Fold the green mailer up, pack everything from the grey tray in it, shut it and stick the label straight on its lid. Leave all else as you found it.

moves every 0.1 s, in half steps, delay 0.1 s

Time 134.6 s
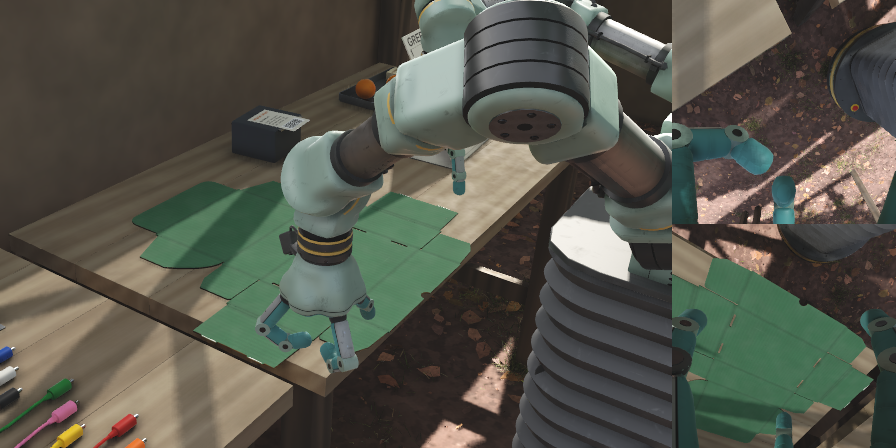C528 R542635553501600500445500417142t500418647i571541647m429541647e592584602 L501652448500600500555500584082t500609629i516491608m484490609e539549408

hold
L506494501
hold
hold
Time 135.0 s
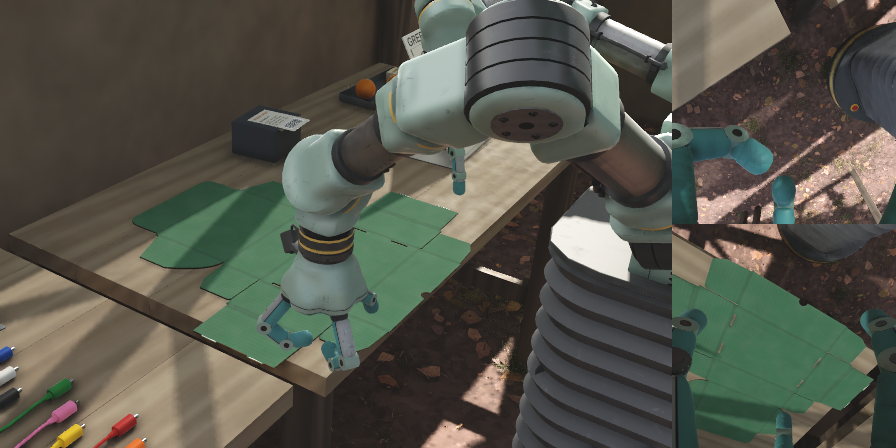C528 R542635553501600500445500417142t500418647i571541647m429541647e592584602 L502652449500600500555500584084t500612626i516491608m484490609e539549408

Rt500506503i497499501m502499501
Rt500534510i486493506m513492506
Rt500566508i466483510m533481510
Rt500588491i455478508m544474508
Rt500582474i458480504m541476503
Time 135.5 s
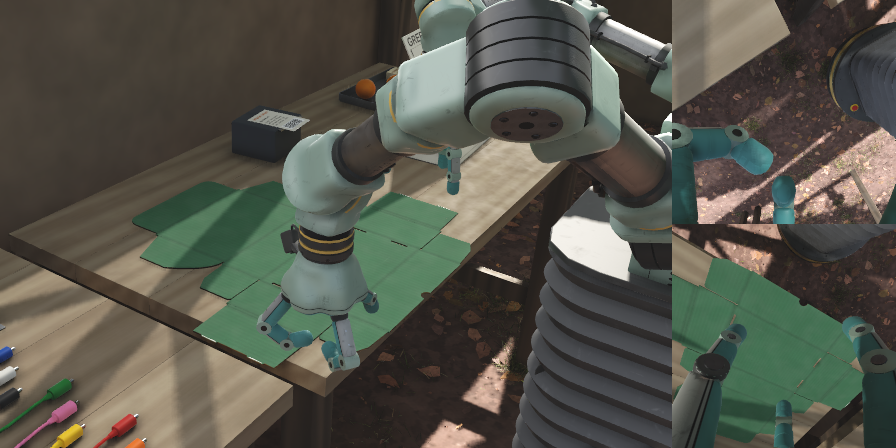C528 R542635553501600500445500417086t500466658i551531655m448530655e592584602 L502652449500600500555500584084t500612626i516491608m484490609e539549408

Rt500551475m525485500
Rt500522485
Rt500504496i495497499m505497499
Rt500497502i491493492m507496492
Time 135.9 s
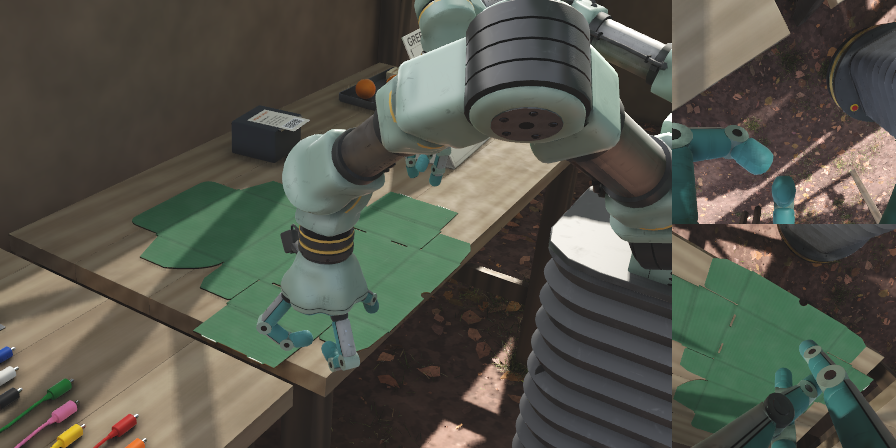C528 R542635553501600500445500417036t500532632i517515657m480511656e592584602 L502652449500600500555500584084t500612626i516491608m484490609e539549408

Rt500482511i495493475m507496476
Rt500471516i501496459m502500460
Rt500474512i507501464m496503465
Rt500481509i505504477
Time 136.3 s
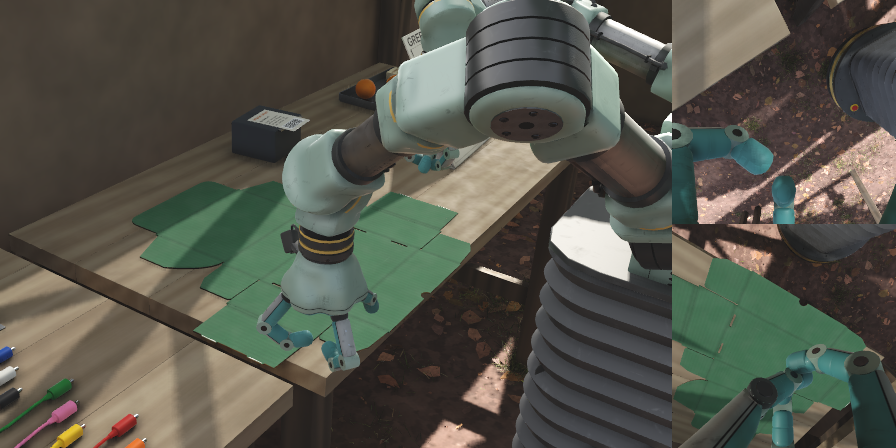C528 R542635553501600500445500417015t500518639i513505628m486505628e592584602 L502652449500600500555500584084t500612626i516491608m484490609e539549408

Rt500491503i502503488m498503488
Rt500496500i502502495m498502494
Rt500498500
Rt500496500
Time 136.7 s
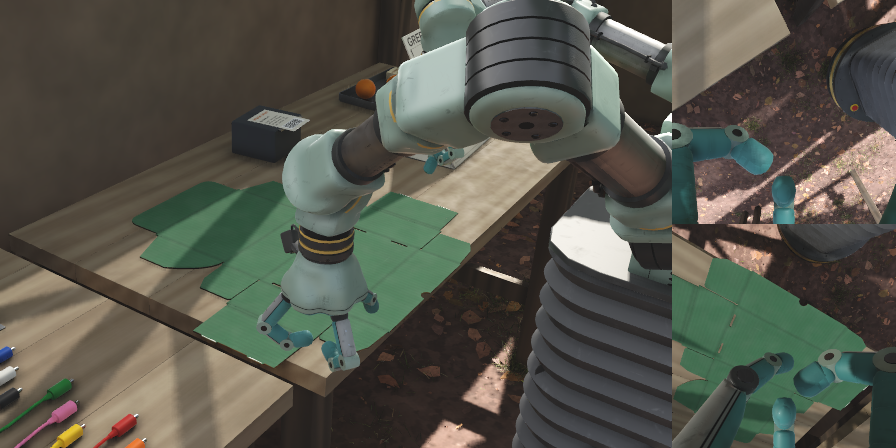C528 R542635553501600500445500417009t500501646i516509609m484509609e592584602 L502652449500600500555500584084t500612626i516491608m484490609e539549408

Rt500487503i501500499
Rt500487503
Rt500487502
Rt500483504
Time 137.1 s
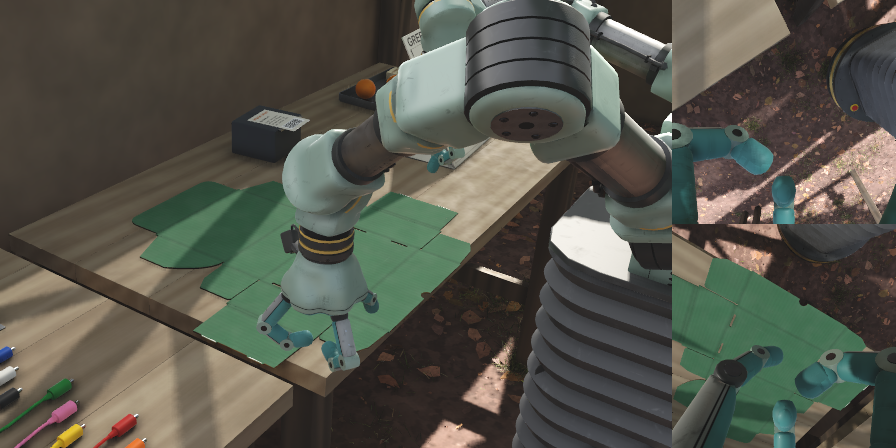C528 R542635553501600500445500417017t500489649i516509608m484510608e592584602 L502652449500600500555500584084t500612626i516491608m484490609e539549408

Rt500465507
Rt500466505
Rt500468500
Rt500470495
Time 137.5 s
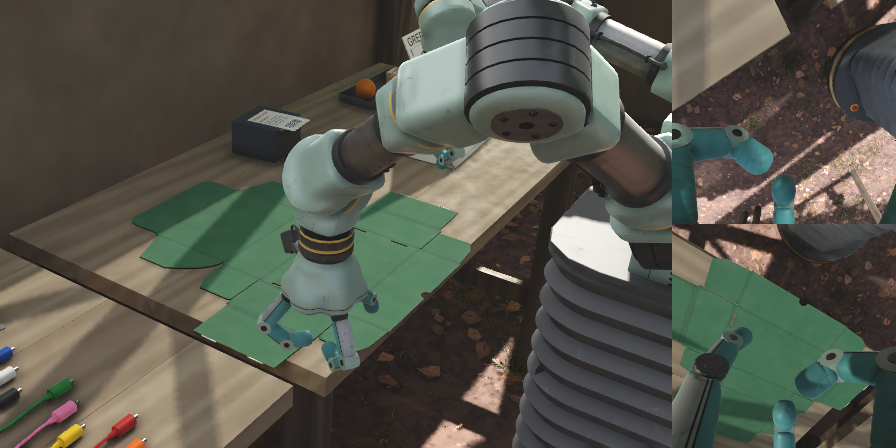C528 R542635553501600500445500417040t500453656i517509608m484510608e592584602 L502652449500600500555500584084t500612626i516491608m484490609e539549408

Rt500471492
Rt500472490
Rt500474488
Rt500475485
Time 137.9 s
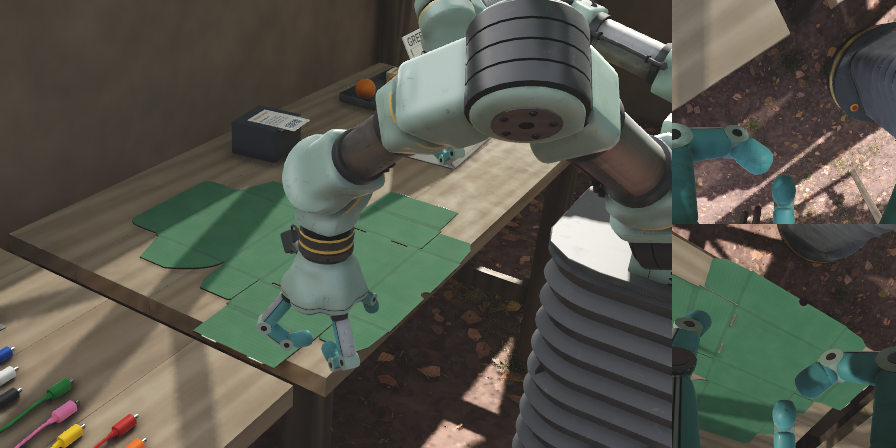C528 R542635553501600500445500417064t500417646i517509608m484510608e592584602 L502652449500600500555500584084t500612626i516491608m484490609e539549408

Rt500478484
Rt500483486
hold
R506496501
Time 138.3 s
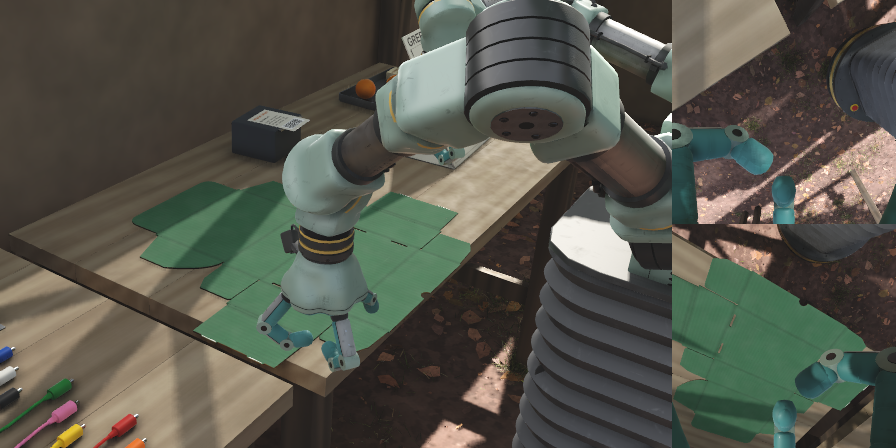C528 R542635553501600500445500417082t500390628i517509608m484510608e592584602 L502652449500600500555500584084t500612626i516491608m484490609e539549408

Rt500499499
hold
R506496501
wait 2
R505498518498484501500
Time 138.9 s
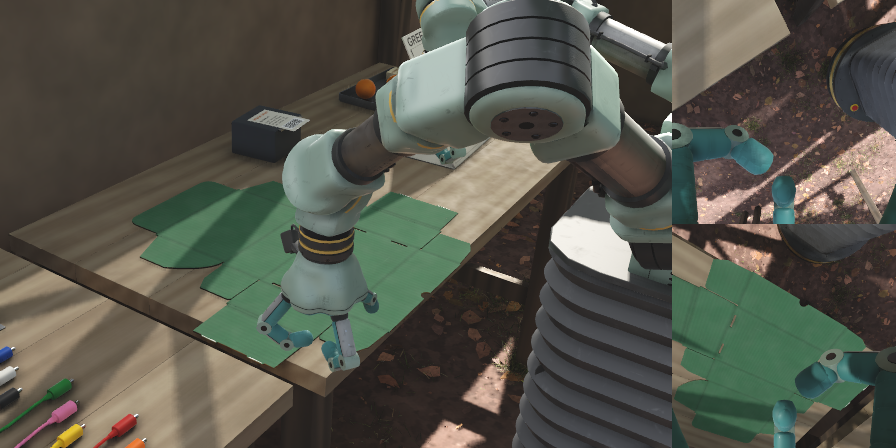C528 R543635553501600500445500417084t500388626i517509608m484510608e592584602 L502652449500600500555500584084t500612626i516491608m484490609e539549408

R506498534498468501500
R508498550498458501500
R509498552498454501500
R507496553498454501500
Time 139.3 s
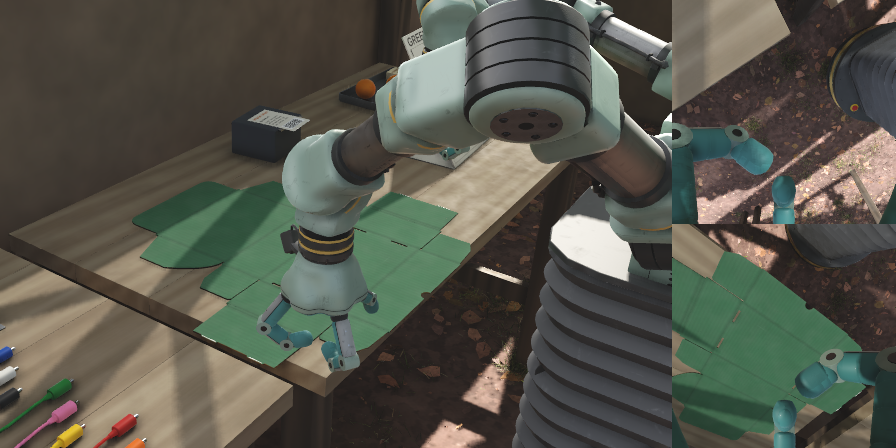C528 R543635558500600499457499410084t500388626i517509608m484510608e595583605 L502652449500600500555500584084t500612626i516491608m484490609e539549408

R509498552498454501500
R509498552498454501500
R508498555498454501500
R508498555498454501500
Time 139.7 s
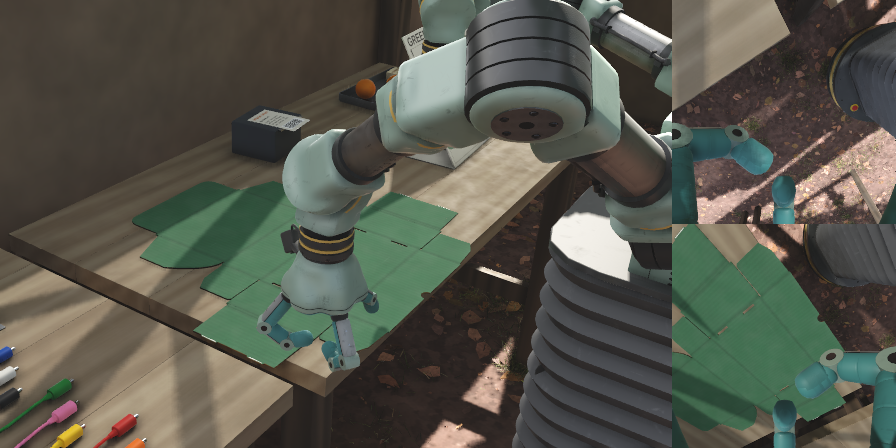C528 R544635567500600498484498401084t500388626i517509608m484510608e600582610 L502652449500600500555500584084t500612626i516491608m484490609e539549408

R509498552497454499500
R509500552497454499500
R509502552497454499500
R507502553498454501500
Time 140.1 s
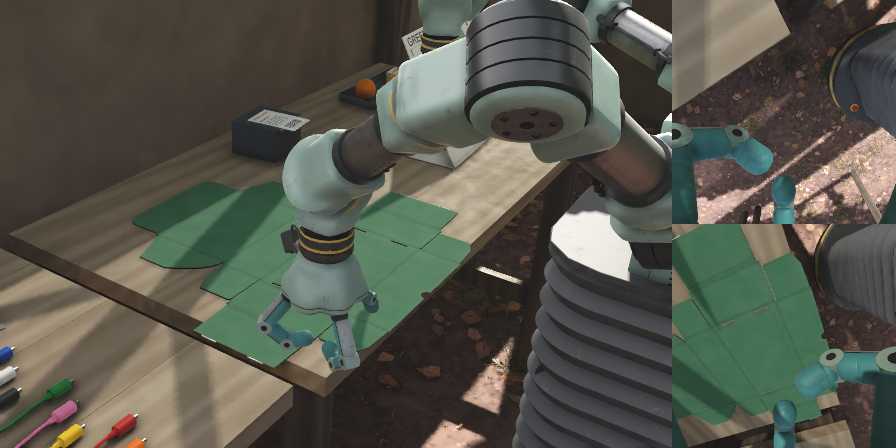C528 R545635576501600496512496401084t500388626i517509608m484510608e605581613 L502652449500600500555500584084t500612626i516491608m484490609e539549408

R507504553498454501500
R507504553498454501500
R509506552499454498500
R509506552499454498500
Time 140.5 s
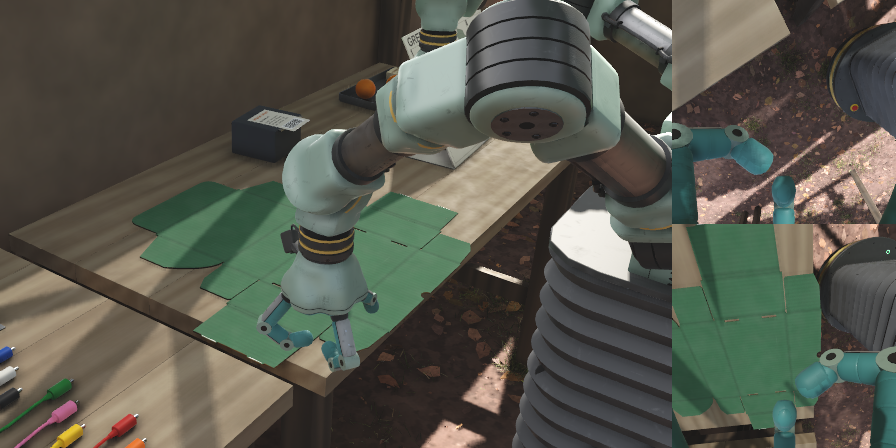C528 R545636585502600495539495408084t500388626i517509608m484510608e609580616 L502652449500600500555500584084t500612626i516491608m484490609e539549408

R509508552499454498500
R509512552497454499500
R509516552497454499500
R509524552499454498500
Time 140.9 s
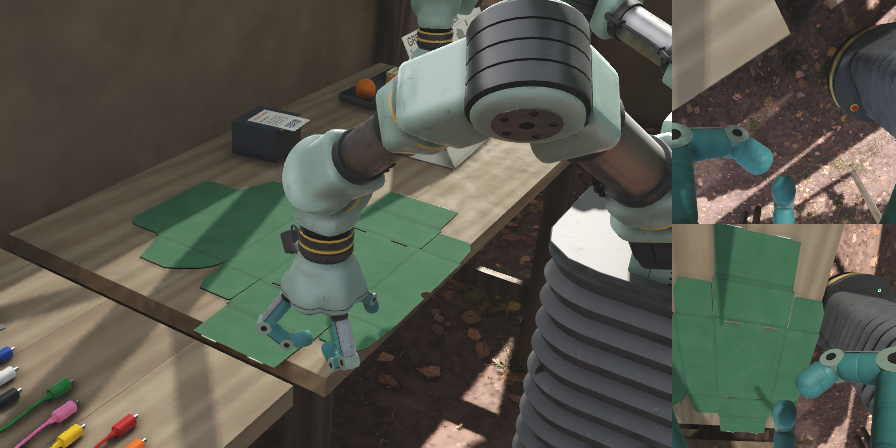C528 R546637594504600495563493422084t500388626i517509608m484510608e612580617 L502652449500600500555500584084t500612626i516491608m484490609e539549408

R507532553499454498500
R507538553499454498500
R508544550499454498500
R508568548500458500500
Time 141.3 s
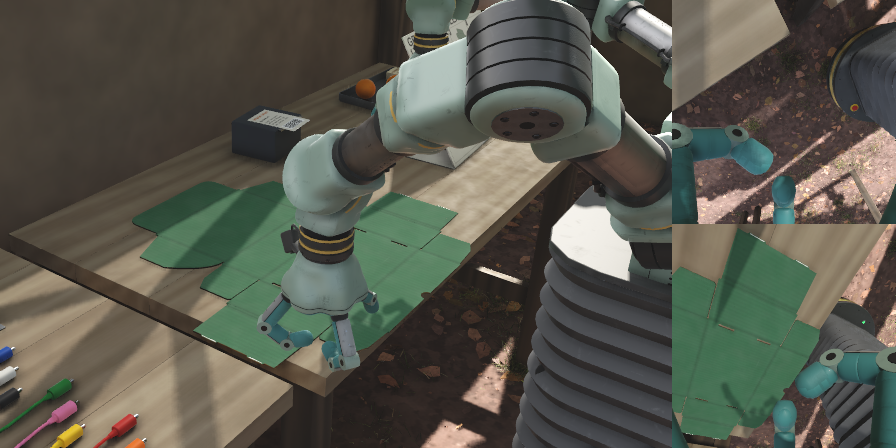C528 R547643604507600495582491443084t500388626i517509608m484510608e613582619 L502652449500600500555500584084t500612626i516491608m484490609e539549408

R507594546500460500500
R508616543500462500500
R506624542499464498500
R508626540499464498500
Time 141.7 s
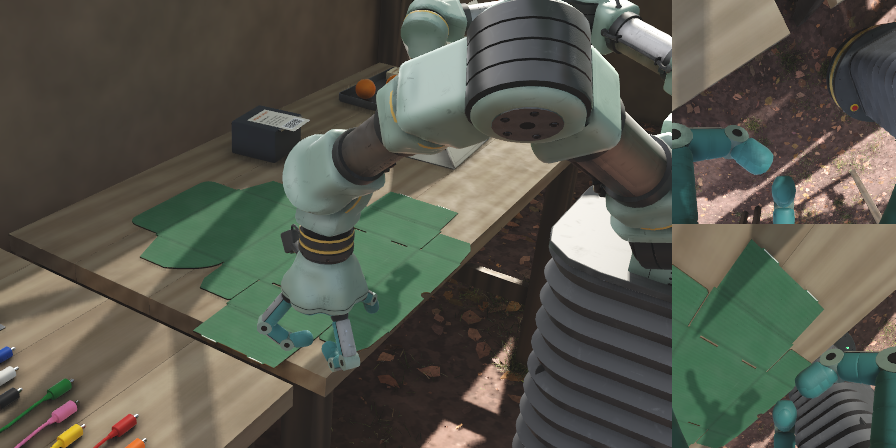C528 R548658612509600496593491465084t500388626i517509608m484510608e613590620 L502652449500600500555500584084t500612626i516491608m484490609e539549408

R507618539502466499500
R505580525500476500500
R503538512
R504508502501496502500
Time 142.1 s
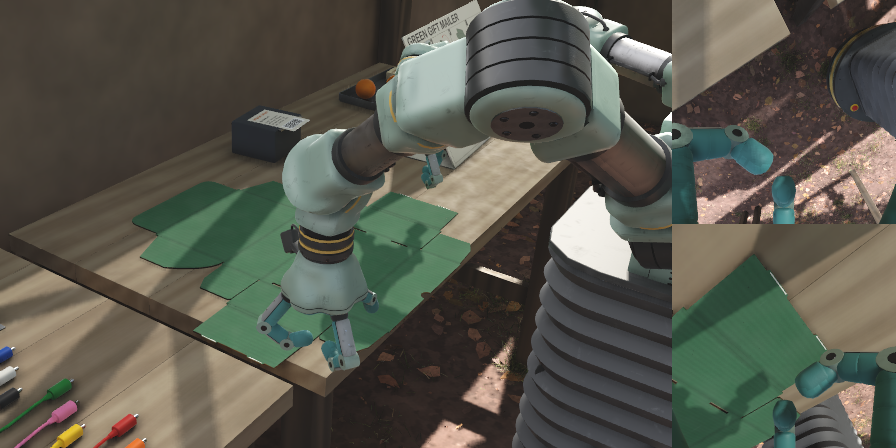C528 R549678619511599498598489484084t500388626i517509608m484510608e611601620 L502652449500600500555500584084t500612626i516491608m484490609e539549408

hold
hold
hold
hold
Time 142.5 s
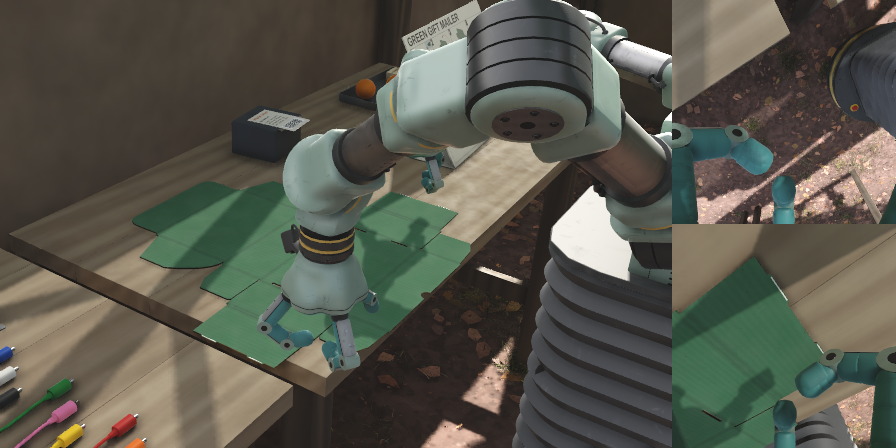C528 R549680619510599499598490486084t500388626i517509608m484510608e611602621 L502652449500600500555500584084t500612626i516491608m484490609e539549407

L503496498
L504496495500498500500
L508496490502494499500
L509496484503490498500e504512481
L513496479503486498500e509516470
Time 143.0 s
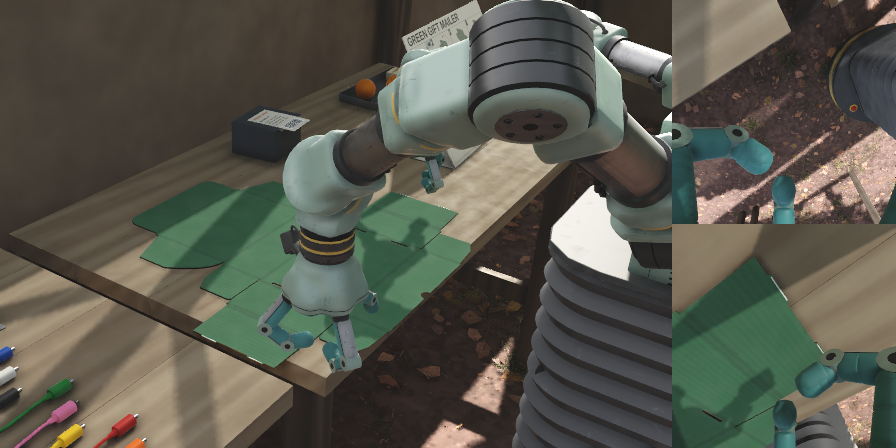C528 R549680619510599499598490486084t500388626i517509608m484510608e611602621 L502652448501600501553499585084t500612626i516491608m484490609e540549407

L514496474504484495500e511520463
L519498470506480494500e514526459
L523500470507478493500e516530453
L526504470506476491500e517538447
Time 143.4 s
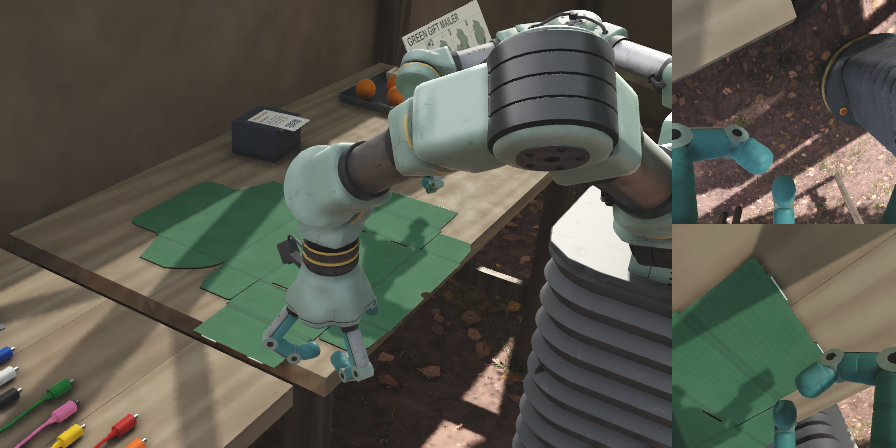C528 R549680619510599499598490486084t500388626i517509608m484510608e611602621 L504652443504600504544495590084t500612626i516491608m484490609e543552400

L530506473508474490500e518546444
L535512476510474486500e517556443
L539514483510472483500e517564443
L542520491511474481500e513572445
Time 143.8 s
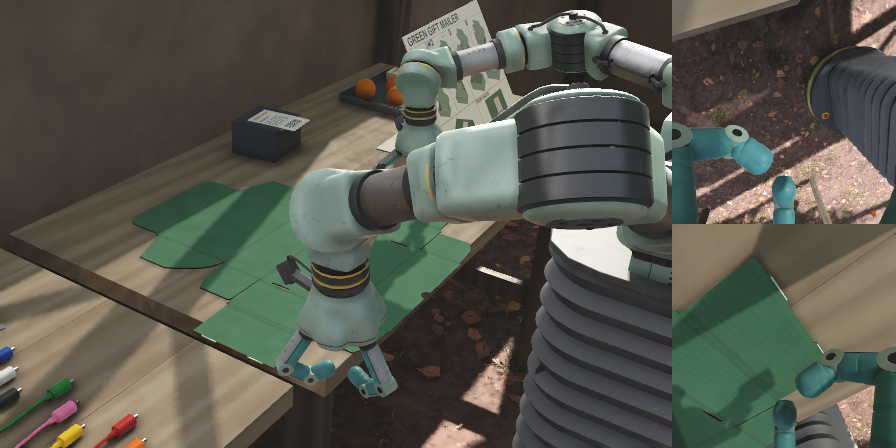C528 R549680619510599499598490486084t500388626i517509608m484510608e611602621 L509653439509599510529487595084t500612626i516491608m484490609e547559390

L546522500513476479500e510582450
L548526511513478477500e504588456
L549526522514480474500e497596463
L550526534513484472500e490606471
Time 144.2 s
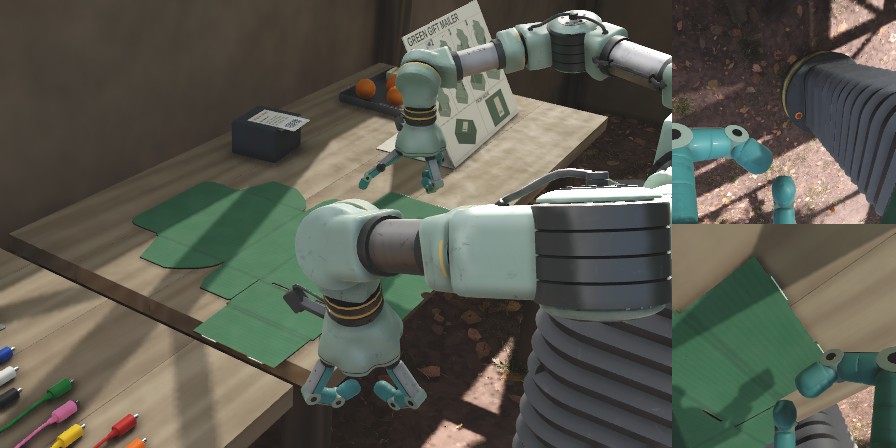C528 R549680619510599499598490486084t500388626i517509608m484510608e611602621 L517658440520596520512477597084t500612626i516491608m484490609e550572380

L550524546513488472500e484614480
L550520556510492472500e474616494
L548516564508498473500e464610507
L533512567505496475500e455602523
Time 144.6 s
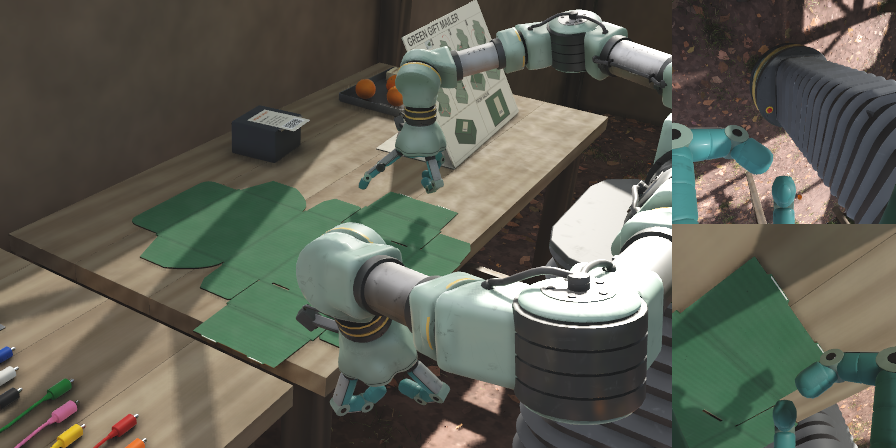C528 R549680619510599499598490486084t500388626i517509608m484510608e611602621 L526662448534589529500469595084t500612626i516491608m484490609e548590376

L514510568500492478500e448596533
L497508570493486483500e442584546
L488502571489486488500e438572559
L483496574487486492500e437556564
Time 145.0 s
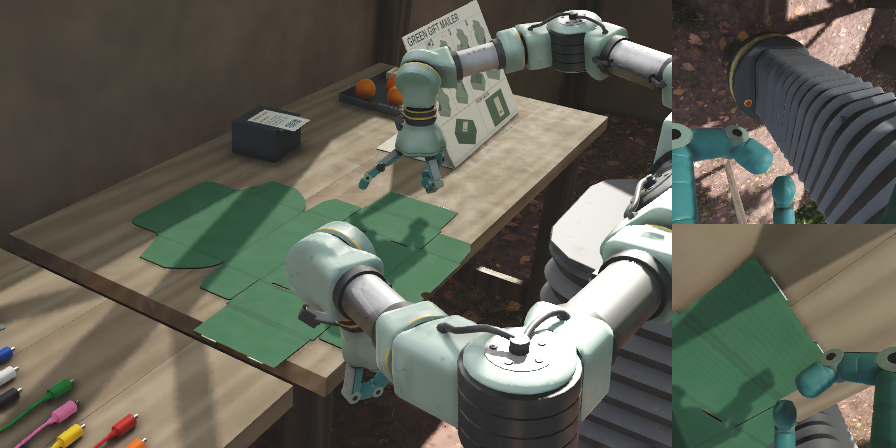C528 R549680619510599499598490486084t500388626i517509608m484510608e611602621 L528664460543585531491470595084t500612626i516491608m484490609e541607381

R503498501 L478492575484486494500e434542574
L477486576482486498500e433524579
L474480576478486500500e433514586
L476474575476486504500e435500590
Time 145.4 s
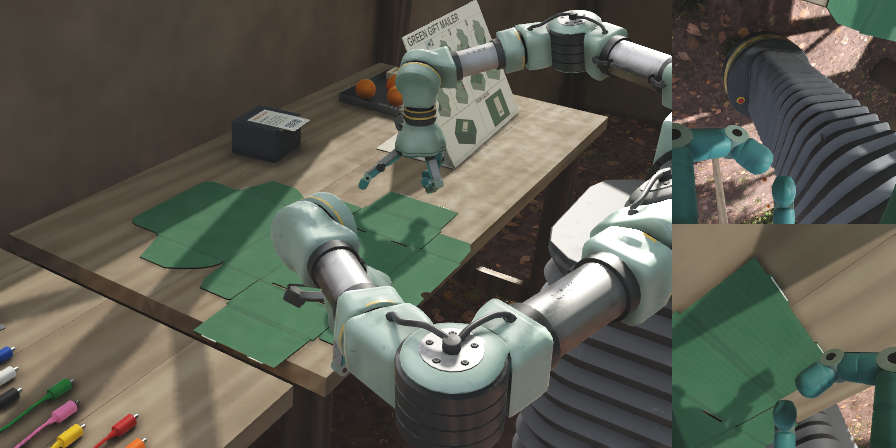C528 R549680619510599499598490486084t500388626i517509608m484510608e611602621 L524663473544586526483480596084t500612626i516491608m484490609e530614392

L475468570474486508500e440486589
L476462567475486512500e444472591
L475456563476486514500e450462590
L477454559475484517500e456454588
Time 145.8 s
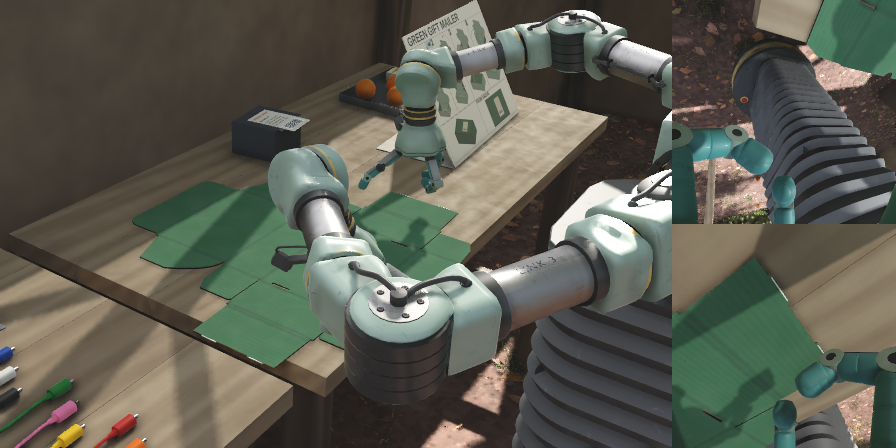C528 R549680619510599499598490486084t500388626i517509608m484510608e611602621 L518658485538591516475494597084t500612626i516491608m484490609e519613407

L478452553476484518500e463448581
L479450548477484520500e471446578
L479450541479484522500e476446572
L481450537480484521500e483440564
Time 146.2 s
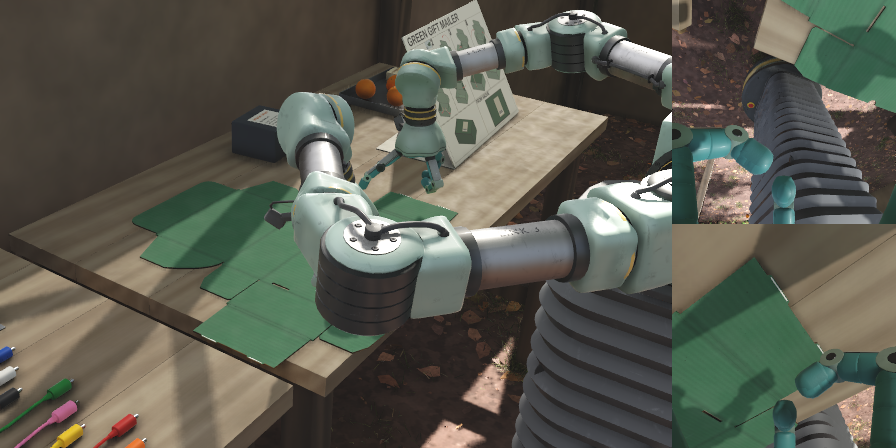C528 R549680619510599499598490486084t500388626i517509608m484510608e611602621 L514650494527596505466505594084t500612626i516491608m484490609e512604421

L482452531483484521500
L485454527485484520500
L486454522486486519500
L491460518490486517500e497456538
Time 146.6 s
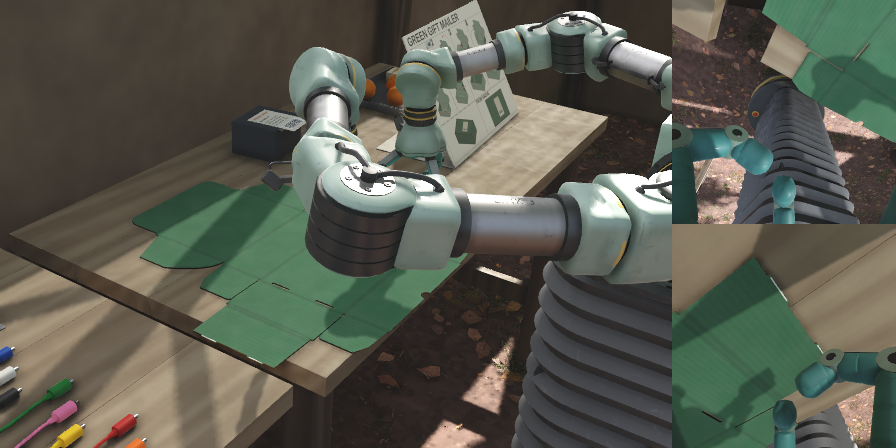C528 R549680619510599499598490486084t500388626i517509608m484510608e612602621 L510643499515599497456510589084t500612626i516491608m484490609e510594430

L492468513491488516500e500458532
L495472511493490512500
L496480508494494509500
L498484504
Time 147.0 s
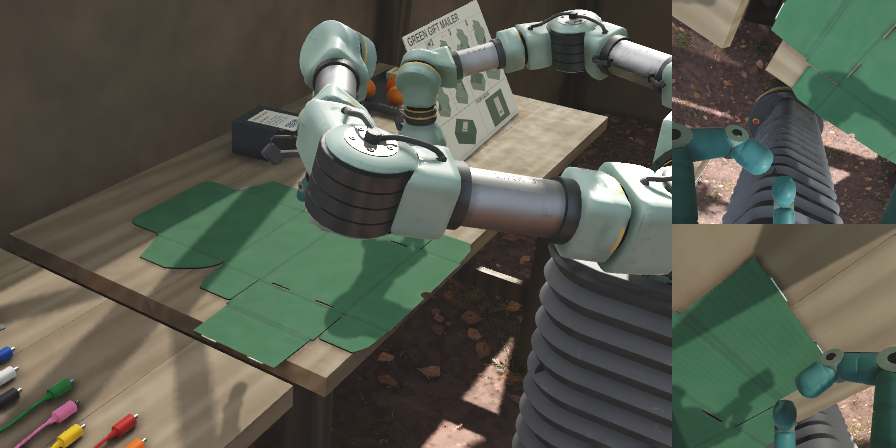C528 R549680619510599499598490486084t500388626i517509608m484510608e612602621 L508637501507599492449511585084t500612626i516491608m484490609e510587436

L499492503498498504500
hold
hold
hold
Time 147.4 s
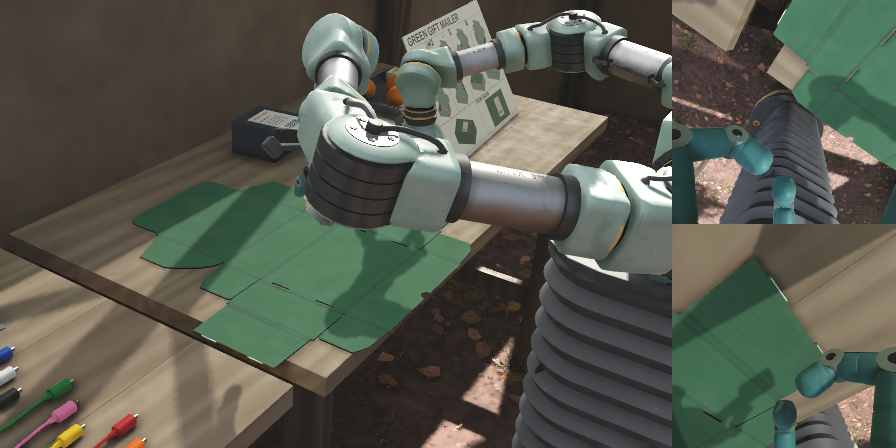C528 R549680619510599499598490486084t500388626i517509608m484510608e611602621 L507636502505599491447511584084t500612626i516491608m484490609e510585437

L479522505
L455548509
L437570514
L432576514
L432576514
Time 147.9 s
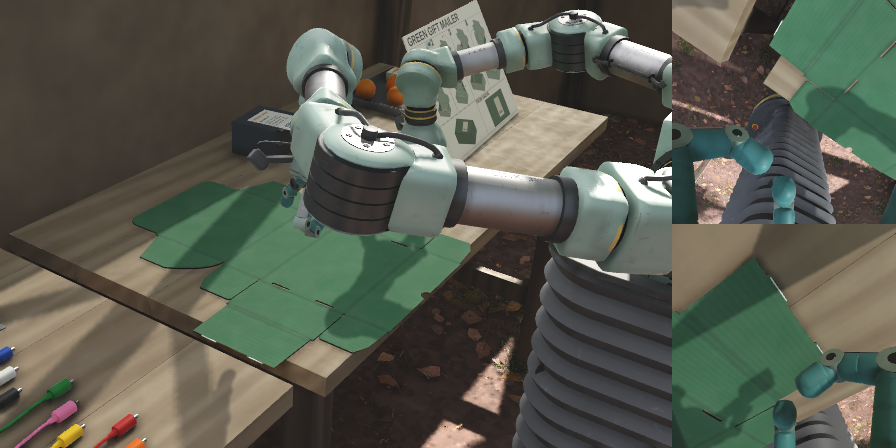C528 R549680619510599499598490486084t500388626i517509608m484510608e612602621 L501643503506599491447511584084t500612626i516491608m484490609e509589439

L432574514
L434574513
L434574513
L440580512
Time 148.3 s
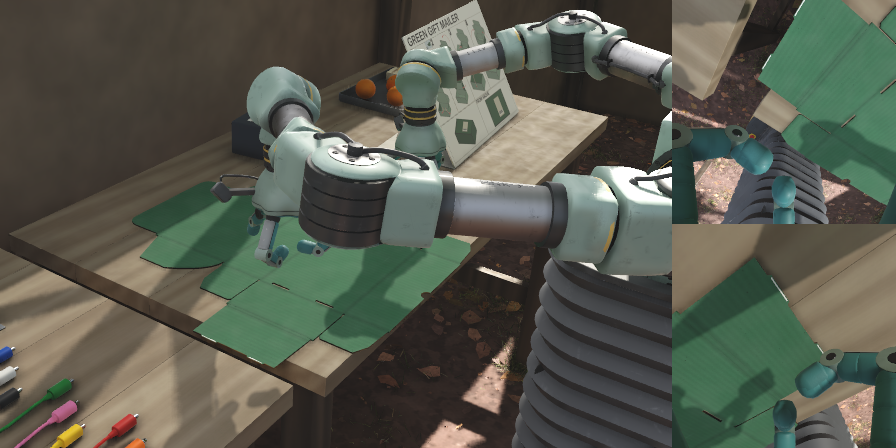C528 R549680619510599499598490486084t500388626i517509608m484510608e612602621 L489657506506599491447511584084t500612626i516491608m484490609e508596444

L447584511
L458590506
L469588504
L481562501
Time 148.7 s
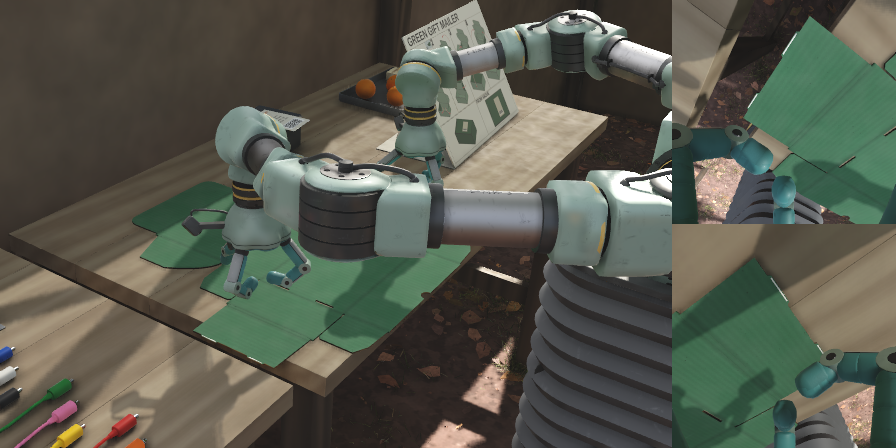C528 R549680619510599499598490486084t500388626i517509608m484510608e612602621 L479672508506599491447511584084t500612626i516491608m484490609e507604450

L493530500
hold
hold
hold
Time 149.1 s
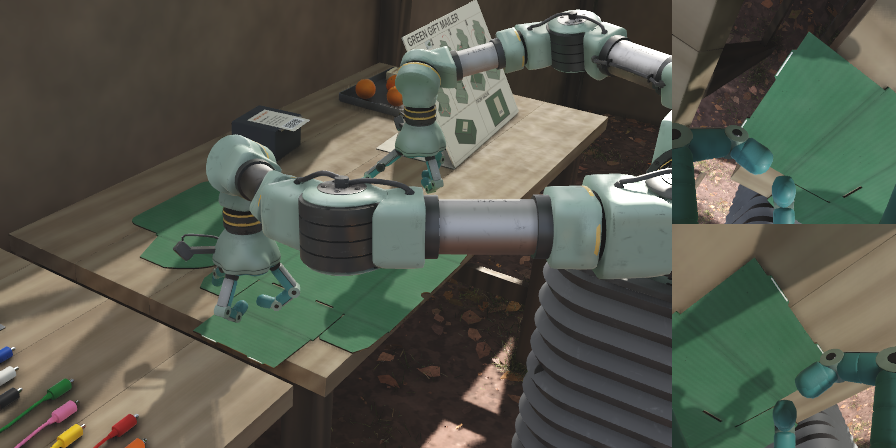C528 R549680619510599499598490486084t500388626i517509608m484510608e612602621 L476680508506599491447511584084t500612626i516491608m484490609e507609452

R502514499 L500514500
R499530498 L500528500
R499538498 L500538500
R499536498 L500534500
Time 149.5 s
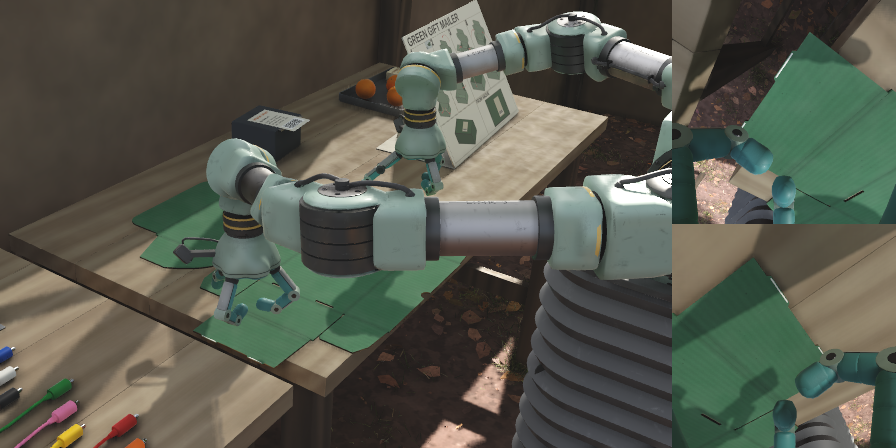C528 R549682619510599499598490486084t500388626i517509608m484510608e611603620 L476682508505599491447511584084t500612626i516491608m484490609e507610453

R502528499 L502528499
R503522498 L504520499
R507510488500500500500 L516510502
R511502478 L527504501
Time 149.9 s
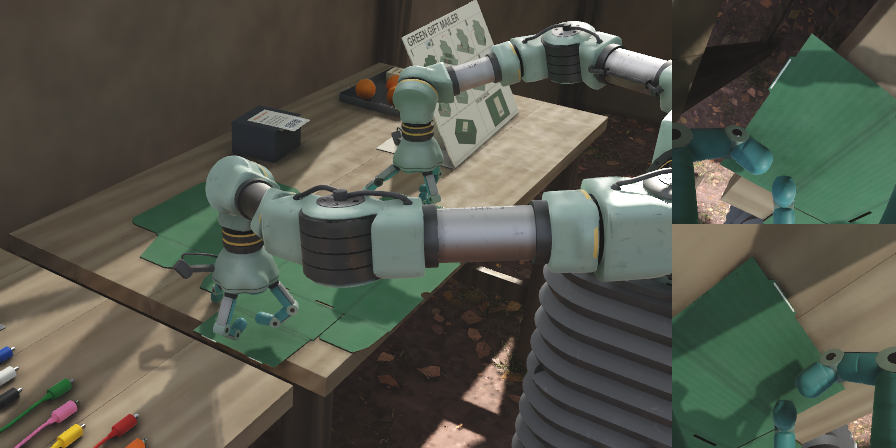C528 R548688619510599498598490486084t500388626i517509608m484510608e610607620 L475688508505599491447511584084t500612626i516491608m484490609e508614454

R528500474t500501501 L543500495t500499501
R546500479 L553500489
R558500482t500502502 L560500486t500498502
R562498485 L562500485499502498500t500497502
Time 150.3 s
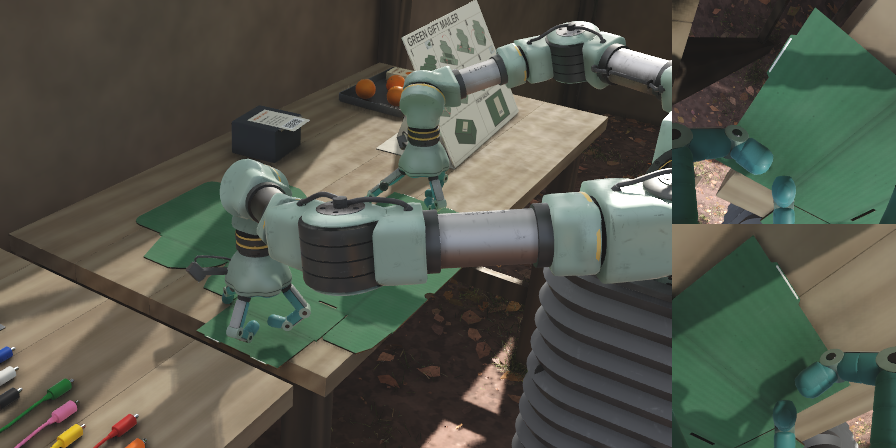C528 R552688615510600499598490486084t500388626i517509608m484510608e613607622 L481689508505600492447510584084t500612626i516491608m484490609e508614450

R562498485t500503503 L562498485t500497503
R561498483 L562498485t500496503
R561500483 L562500485t500497503
R561500483 L562500485
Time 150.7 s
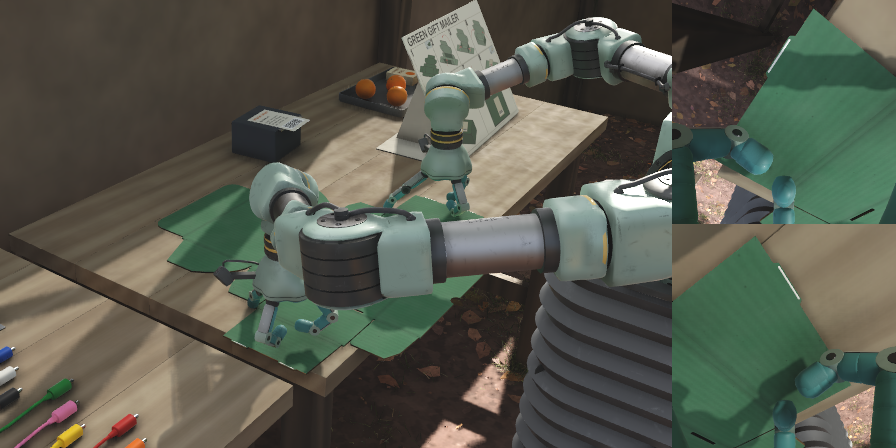C528 R562688613510600499599490486083t500389627i517509608m484510608e623606626 L491688506505600492447509585084t500611626i516491608m484490609e508614444

R561500483t500502501 L564500483t500498502
R558500485t500502500 L559500484t500499501
R541500489 L543500488
R523498494t500501500 Lt500499500
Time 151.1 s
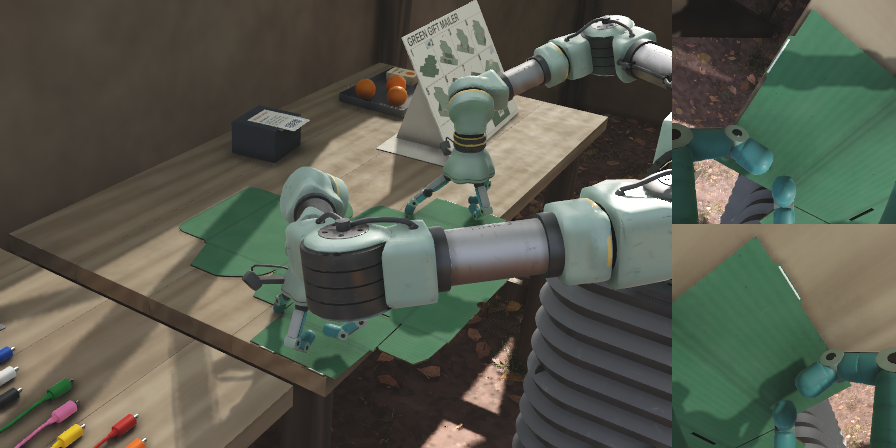C528 R572688610509600499599491486083t500389626i517509608m484510608e631606629 L502688503505600492447509584084t500611627i516491608m484490609e509615439

Rt500498499
Rt500497499 Lt500498501
R502500499 Lt500498502
R500494500t500498499 L502496499t500499502
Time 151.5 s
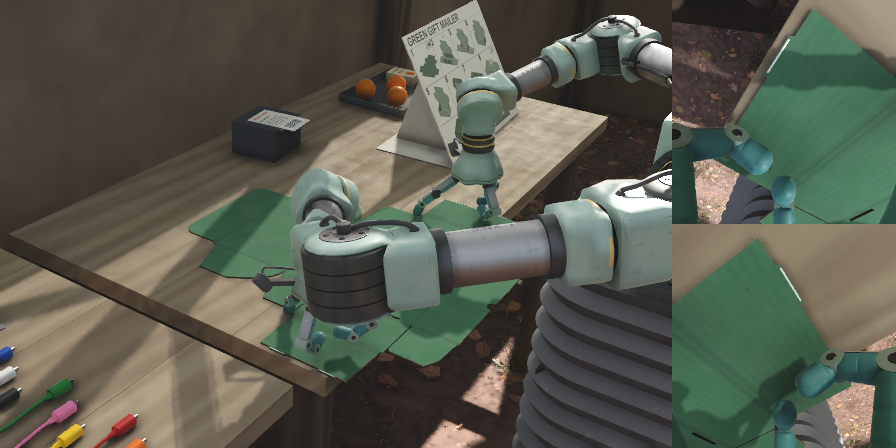C528 R575688610510600499598490486083t500389626i517509608m484510608e633605630 L504688503505600492447510585084t500611626i516491608m484490609e509615439

R501470504 L499484498t500500501
R497442507t500499500 L494470499
R494436492499490503500t500501501 L490458500
R490446468498478504500 L487452499500502500500t500501499
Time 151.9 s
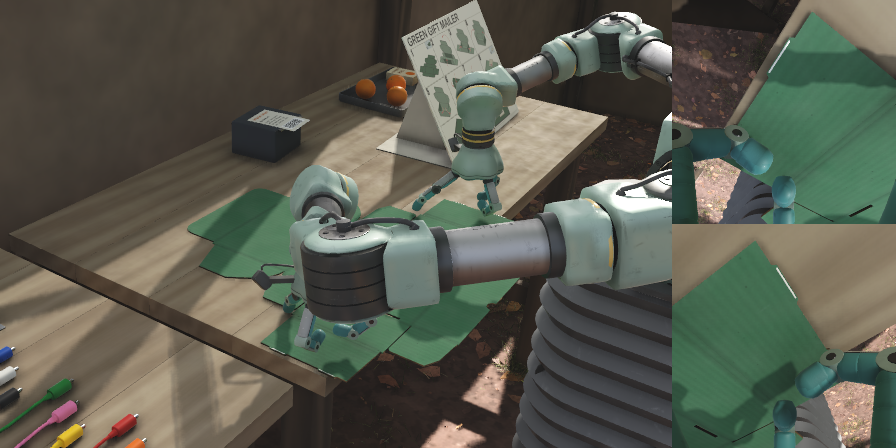C528 R575684611510599499598490486085t500387625i517509608m484510608e634603630 L504687503505599491448510585084t500611627i516491608m484490609e509614439

R483470446499464506500 L478454503500506500500
R477486434499458506500 L467460505500510500500
R471498425498454508500 L453472510503516501500
R467502423498454508500 L444484514503520501500
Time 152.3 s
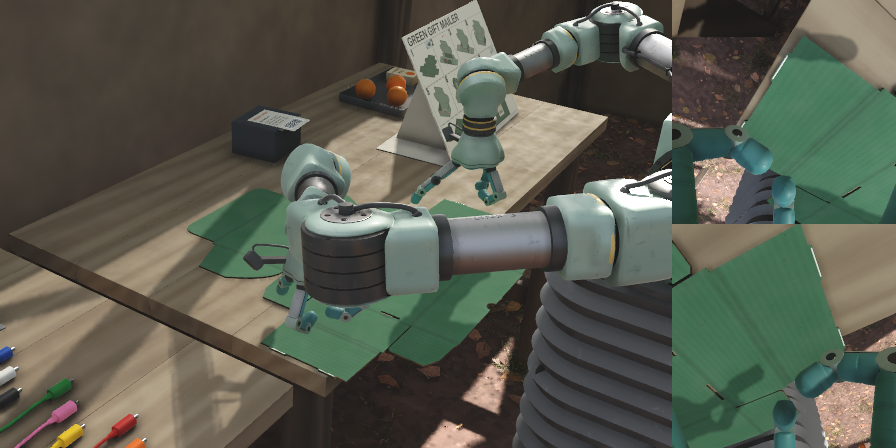C528 R572678603508600499600492503084t500388626i517509608m484510608e631599629 L500679503505599491450510586084t500612626i516491608m484490609e508609439

R466502421498454508500 L442490518504524502500
R463502421497454507500 L440494519503524501500
R461502420497454507500 L440494519504524502500
R458502420496454508500 L439494520504524502500
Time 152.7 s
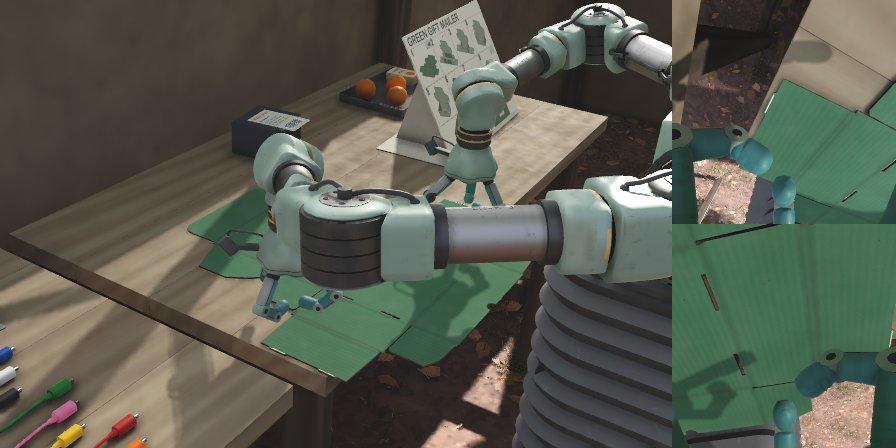C528 R566679590503600500595497531084t500388626i517509608m484510608e622600626 L490677506504600492462509592084t500612626i516491608m484490609e507607443

R455502419497454509500 L439494520504524502500
R451500417497454509500 L440494522502522503500
R448500417498454508500 L440494522502522503500
R446502416498454508500 L439494524504524502500
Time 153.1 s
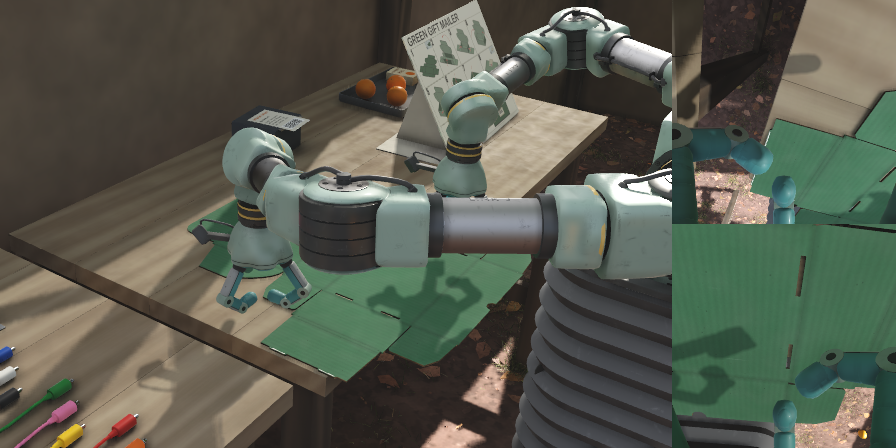C528 R558679576499600498583502556084t500388626i517509608m484510608e611601620 L478677509503600494475507597084t500612626i516491608m484490609e507606450

R447510418497456507500 L438494523503524501500
R452520426497462507500 L439494524503524501500
R468540449499474506500 L439494527504524502500
R488558475 L443494526504522502500
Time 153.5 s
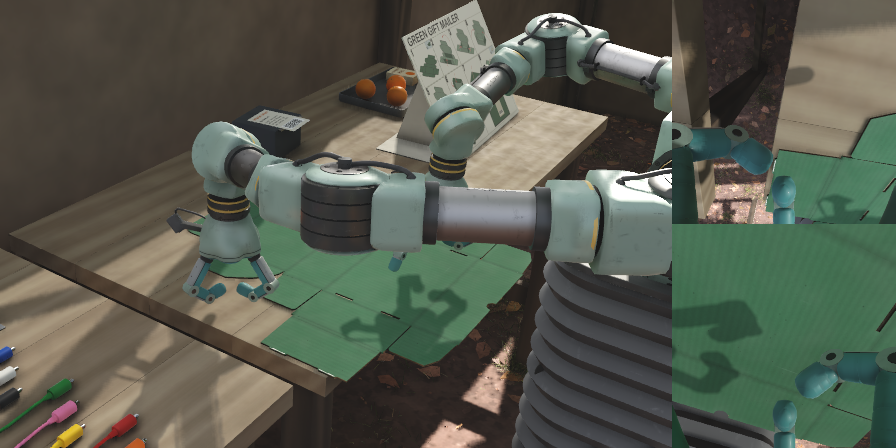C528 R548681561496600496565506576084t500388626i517509608m484510608e599602612 L467676513502600495489505599084t500612626i516491608m484490609e507606460

R500556493 L462494519
R503542501499500503500 L482496510499508503500
R503520501506500513500 L498496501
R503506501515500522500
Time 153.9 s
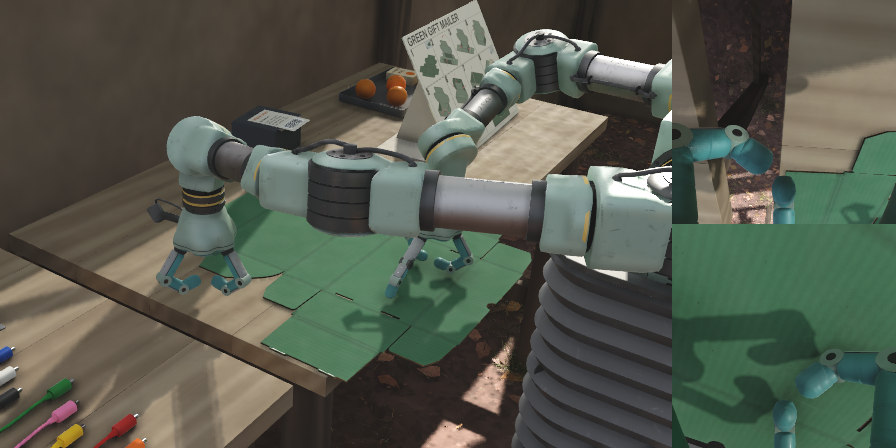C528 R546691558494600496560507580084t500388626i517509608m484510608e596609609 L459676517501600497499503600084t500612626i516491608m484490609e509606470

R502496499520500530500
R502496499521500531500m499500501
R502496499521500534500
R502496499521500534500
